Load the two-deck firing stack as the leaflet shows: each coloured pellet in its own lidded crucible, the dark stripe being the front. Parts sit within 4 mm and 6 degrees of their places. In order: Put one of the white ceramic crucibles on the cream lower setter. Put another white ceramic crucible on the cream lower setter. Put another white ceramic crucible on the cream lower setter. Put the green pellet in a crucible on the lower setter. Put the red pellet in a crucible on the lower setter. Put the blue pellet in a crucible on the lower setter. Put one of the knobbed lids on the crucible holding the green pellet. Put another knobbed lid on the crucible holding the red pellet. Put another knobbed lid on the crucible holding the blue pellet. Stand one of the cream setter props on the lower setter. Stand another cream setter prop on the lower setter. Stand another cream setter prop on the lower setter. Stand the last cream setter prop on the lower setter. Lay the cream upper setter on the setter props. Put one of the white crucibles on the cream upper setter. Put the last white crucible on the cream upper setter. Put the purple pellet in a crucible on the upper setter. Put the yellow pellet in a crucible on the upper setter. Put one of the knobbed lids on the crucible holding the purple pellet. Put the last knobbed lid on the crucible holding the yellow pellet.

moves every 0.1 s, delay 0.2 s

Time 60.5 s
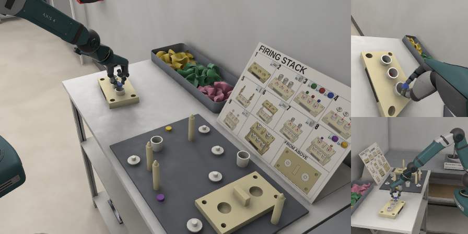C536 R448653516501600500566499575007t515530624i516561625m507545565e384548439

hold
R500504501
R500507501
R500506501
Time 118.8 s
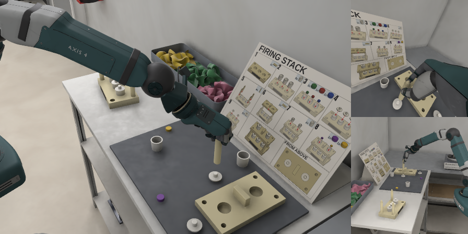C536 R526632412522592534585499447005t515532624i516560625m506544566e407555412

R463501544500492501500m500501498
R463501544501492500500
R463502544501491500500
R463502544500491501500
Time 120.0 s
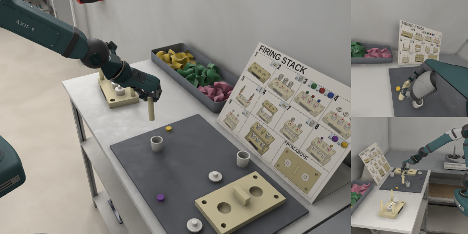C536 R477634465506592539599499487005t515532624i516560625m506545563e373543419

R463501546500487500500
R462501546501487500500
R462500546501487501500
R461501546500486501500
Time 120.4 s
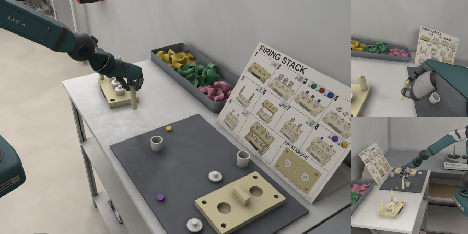C536 R462635482499592540600499505005t515532624i516560625m506545563e369543418

R462504545500486501500
R464506543501487500500
R472511533501490500500
R482514522501494501500
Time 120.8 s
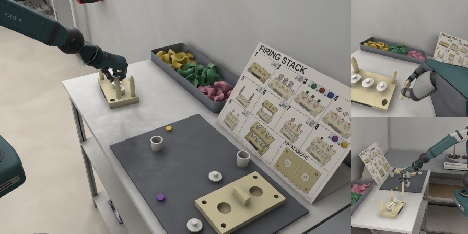C536 R447636499491592539597500524005t515532624i516560625m506545563e368543419

R491511512500497501500
hold
R498500502
R499499501501500500500
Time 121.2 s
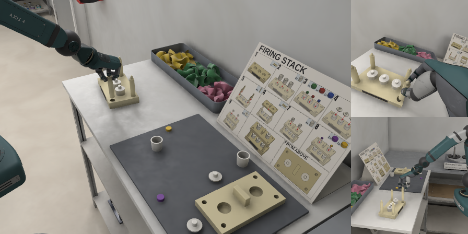C536 R442641504488592538596500529005t515532624i516560625m506545563e370543422

hold
hold
R501505500
R502511500
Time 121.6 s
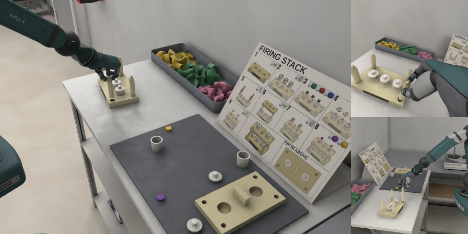C536 R442641505488592538596500529005t515532624i516560625m506545563e370543422

R502514500
R501514500
R500512500
R500510500
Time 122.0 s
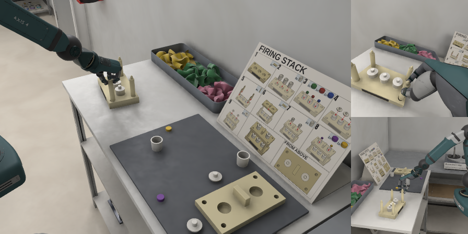C536 R442646505488592538596500529005t515532624i516560625m506545563e373544425

R500506500500500500500
hold
hold
R500501500t501505499i501495499
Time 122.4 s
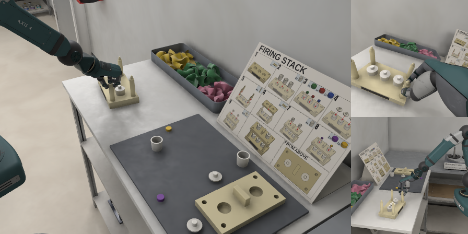C536 R442648505488592538596500529005t515532624i516560625m506545563e374544426

R500502500t500499500i500499500
Rt500498500i500502500
R500499500t500496500i500504500
R500487500t500490500i500512500m500500502
R500472499t500478500i500524500m500497504
R502458498t500479500i500523500m500499507
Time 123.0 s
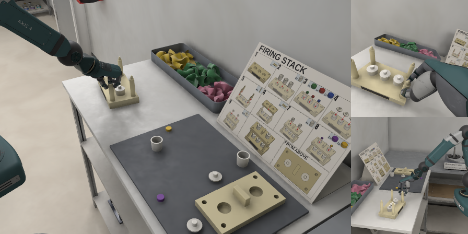C536 R442648505488592538596500529010t515529624i516563625m506545563e373544425

R505452494501502500500m500500506
R515463482503508500500i500506500m500500506
R525480468504513500500m500500505
R533496460505516500500m500500504
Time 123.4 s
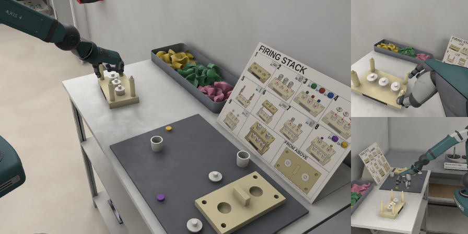C536 R444631503490591540596499526042t515508624i516587625m506544569e365543417

R535504456505518500500
R536509454505518499500
R537510454505518499500
R537510453505518498500
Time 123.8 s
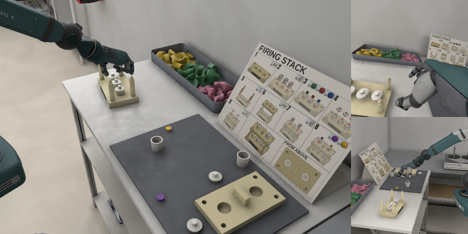C536 R457629488500588547600499503044t515506624i516588626m506543574e364543416

R537510453505518498500
R537509453505517498500
R537510453505517498500
R537510452505517497500
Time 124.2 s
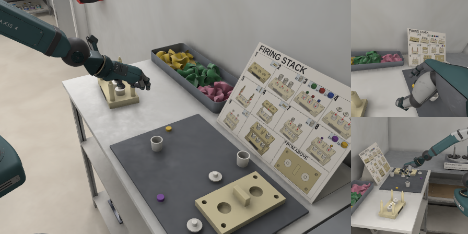C536 R472633470514584553598498479044t515506624i516588626m506544574e369543417

R537509452505516497500
R536509453505516496500
R536510453505515496500
R536510453505514496500
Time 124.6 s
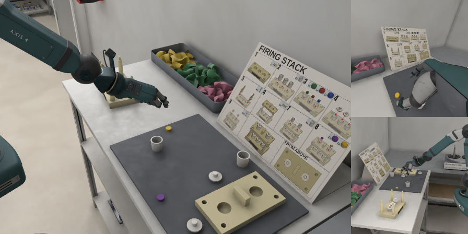C536 R485635455526580554591497459044t515506624i516588626m506544574e375544418

R536510453505514497500
R536509453505514496500
R536509453505513496500
R535510453504512496500
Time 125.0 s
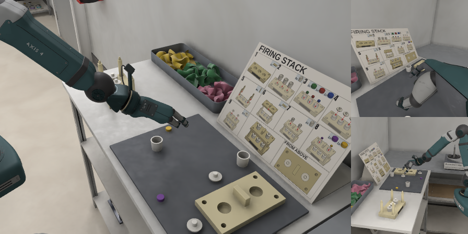C536 R500639437541574553581497442044t515506624i516588626m506544574e387546418

R535510453504512496500
R535510453505512495500
R536509454505511495500
R535510454504510495500
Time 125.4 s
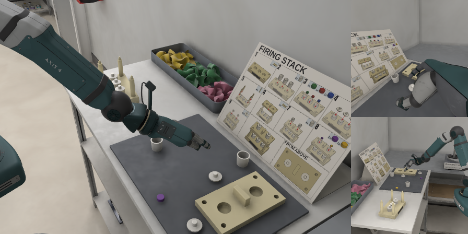C536 R515642419553568550570498428044t515506624i516588626m506544574e400551414

R535510454504510495500
R534510455504510495500
R532512457504509495500
R522517469503506496500
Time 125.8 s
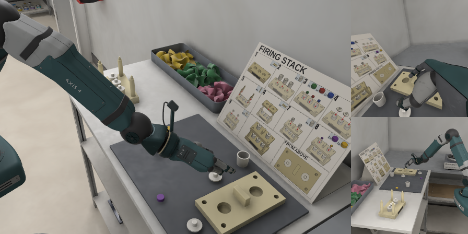C536 R532646399566561545557499418044t515506624i516588626m506544574e415560407

R511521483
R503515493
R501506497500501499500
hold
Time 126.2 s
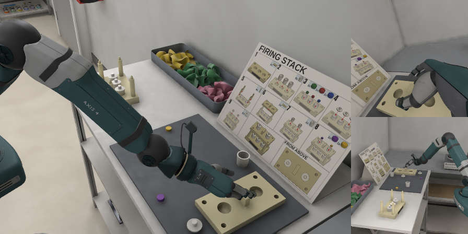C536 R540651389571556542551500414044t515506624i516588626m506544574e422566404

hold
R499510499t500506500i500496500
R498518499
R499519499
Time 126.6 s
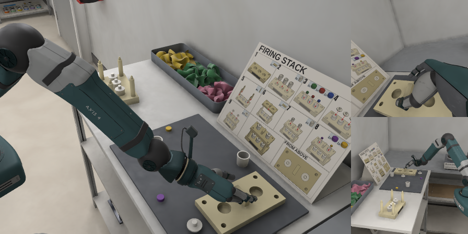C536 R541653388572556542551500414044t515507624i516588626m506544574e423568403

R500514500t500504500i500496500
R500508500t500503500i500496500
Rt500503500i500496500
Rt500503500i500495500
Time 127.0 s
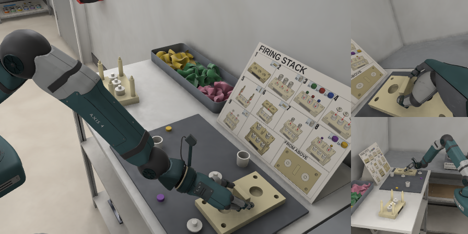C536 R540660388572556542551500414035t515513624i516583626m506544574e426571403

Rt500504500i500495500
Ri500495499
Rt500500501i500498499
Rt500507499i500492499m500500499
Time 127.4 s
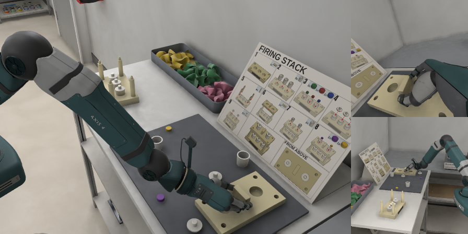C536 R540660388572556542551500414030t515515624i516578626m506544574e426571403

Rt501515498i501485498m500500497
Rt502520496i502480496
Rm500500497
Rt501521496i502479496m500500497
R500499500m500500497
R500497500m500500497
R500493500m500500497
R500486500
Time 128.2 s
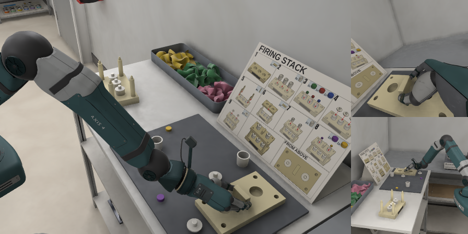C536 R540660388572556542551500414028t515517624i515576625m506544569e426571403

R499478500t503521496m500500497
R499473501
R499473501
R500481500t506520496m500501498
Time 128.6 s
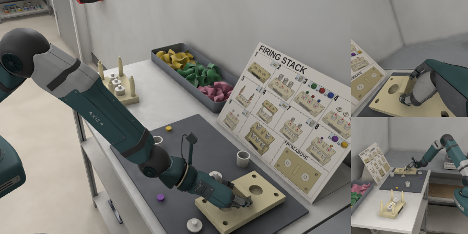C536 R541656388571556542551500414028t511517624i514576625m506544566e424569403

R499490500
hold
hold
hold
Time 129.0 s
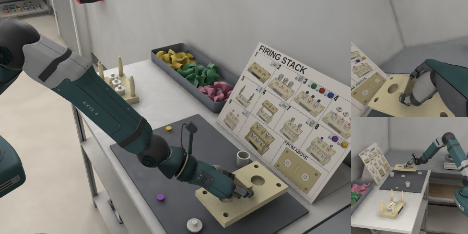C536 R540649388572556542551500414028t512517624i514576625m506545563e421566404

hold
hold
hold
R498489502
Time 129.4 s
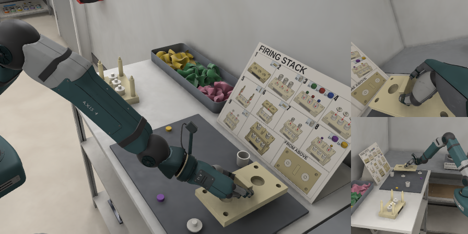C536 R540649388572556542551500414028t513517624i514576625m506545563e421566404

R496480505500499500500
R490472513499498501500t507521496
R485472521499496502500
R479474530498494502500
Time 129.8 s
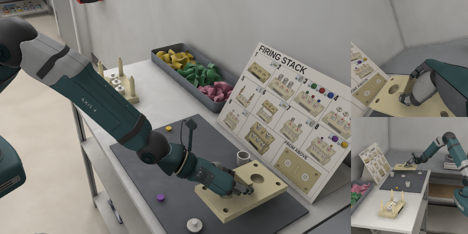C536 R540645389571556542551500414028t513517624i514576625m506545563e417562405

R475478536497493503500
R473482540497492503500
R472486541496491504500
R472489542496490504500
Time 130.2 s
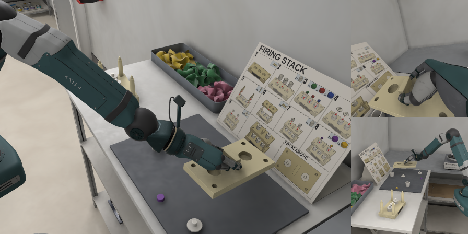C536 R530636402565560546558499419028t515517624i514576626m506545563e406554410

R472491543496490503500t503521496
R472492544497490503500
R472492543497490503500
R472491543496489503500
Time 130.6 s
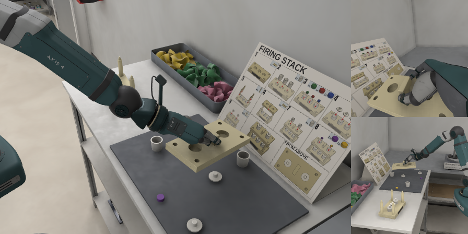C536 R520632416557565550567497426028t515517624i514576626m506545563e398550414

R472491544496488503500
R472491544496488503500
R472492544496488503500
R472491544496488503500
